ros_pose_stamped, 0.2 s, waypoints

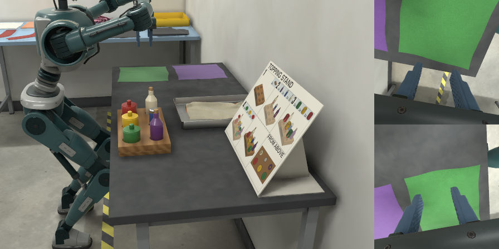R 372 62 990, -1 0 -100, -100 0 1, 45. L 375 265 991, 0 0 -100, -100 0 0, 45. Base. Camera 298 -1879 1448, 13 90 -41, 99 -14 1
right_pose: {position: {x: 0.3723, y: 0.0618, z: 0.9905}, orientation: {x: 0.707, y: -0.708, z: -0.005, w: 0.002}}
right_gripper: {position: 0.0450}
left_pose: {position: {x: 0.3755, y: 0.2649, z: 0.9909}, orientation: {x: 0.706, y: -0.708, z: -0.003, w: 0.000}}
left_gripper: {position: 0.0450}
base: {forward: 0.0000, left: 0.0000, turn_left: 0.000}

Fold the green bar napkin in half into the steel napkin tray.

right_pose: {position: {x: 0.3725, y: 0.0617, z: 0.9903}, orientation: {x: 0.707, y: -0.708, z: -0.005, w: 0.001}}
left_pose: {position: {x: 0.3756, y: 0.2647, z: 0.9909}, orientation: {x: 0.706, y: -0.708, z: -0.003, w: 0.000}}
base: {forward: -0.0049, left: 0.0163, turn_left: 0.017}
